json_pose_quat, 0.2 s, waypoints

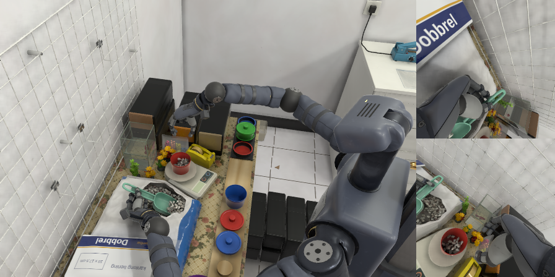R 677 -112 188, 4 4 -100, 93 38 5, 45, tips 15 17 125, 24 76 125, 6 76 125, -10 40 66, -21 39 60. L 691 162 109, 58 -81 2, -54 -37 76, 0, tips 17 -39 124, 23 -54 126, 3 -50 125, -12 -47 120, -27 -47 109. Base. Camera 125 691 1044, 36 -65 -67, -86 -50 3
{"right": {"position": [0.677, -0.112, 0.188], "rotation": [0.007, 0.558, 0.829, 0.028], "gripper": 0.045, "thumb": [0.015, 0.017, 0.125], "index": [0.024, 0.076, 0.125], "middle": [0.006, 0.076, 0.125], "ring": [-0.010, 0.040, 0.066], "little": [-0.021, 0.039, 0.060]}, "left": {"position": [0.691, 0.162, 0.109], "rotation": [0.560, 0.701, -0.031, 0.441], "gripper": 0.000, "thumb": [0.017, -0.039, 0.124], "index": [0.023, -0.054, 0.126], "middle": [0.003, -0.050, 0.125], "ring": [-0.012, -0.047, 0.120], "little": [-0.027, -0.047, 0.109]}, "base": [0.000, 0.000, 0.000]}

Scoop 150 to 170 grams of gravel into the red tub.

{"right": {"position": [0.677, -0.113, 0.188], "gripper": 0.044, "index": [0.024, 0.076, 0.126], "ring": [-0.010, 0.041, 0.066]}, "left": {"position": [0.694, 0.158, 0.099], "rotation": [0.574, 0.707, -0.014, 0.414], "thumb": [0.014, -0.067, 0.110], "index": [0.020, -0.038, 0.119], "middle": [0.004, -0.044, 0.122], "ring": [-0.012, -0.044, 0.118], "little": [-0.025, -0.046, 0.108]}}
